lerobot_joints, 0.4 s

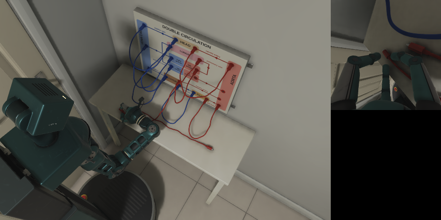R joints 7 3 98 96 -94 102, 403 188 32, 3 81 -58, -3 -58 -82, 28, tips 0 -23 152, 19 11 152, -19 11 152. Torso joints 515. Base. Camera 30 -455 1262, 37 33 -87, 64 -76 -2
{"j1.pos": 7.4, "j2.pos": 3.0, "j3.pos": 98.3, "j4.pos": 95.5, "j5.pos": -94.0, "j6.pos": 101.8, "grip.pos": 19, "thumb_x.pos": 0.0, "thumb_y.pos": -22.9, "thumb_z.pos": 152.1, "index_x.pos": 19.5, "index_y.pos": 11.3, "index_z.pos": 152.0, "middle_x.pos": -19.1, "middle_y.pos": 11.1, "middle_z.pos": 152.2, "t1.pos": 515.1, "forward.pos": 0.0, "left.pos": 0.0, "turn_left.pos": 0.0}

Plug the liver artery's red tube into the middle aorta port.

{"j1.pos": 5.4, "j2.pos": 2.7, "j3.pos": 96.0, "j4.pos": 95.1, "j5.pos": -92.1, "j6.pos": 99.0, "grip.pos": 15, "thumb_x.pos": 0.0, "thumb_y.pos": -18.7, "thumb_z.pos": 152.1, "index_x.pos": 16.3, "index_y.pos": 9.0, "index_z.pos": 152.1, "middle_x.pos": -16.1, "middle_y.pos": 8.8, "middle_z.pos": 152.3, "t1.pos": 515.1, "forward.pos": -0.1, "left.pos": 0.0, "turn_left.pos": 0.0}
